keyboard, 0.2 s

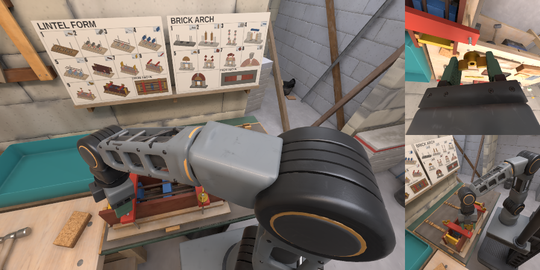R -218 426 191, -15 98 -14, 67 0 -74, 51. Base. Head -12 44. Camera 677, 0 69 72, 100 0 0

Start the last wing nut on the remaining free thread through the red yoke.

> a5 f7 s1 q1 x10
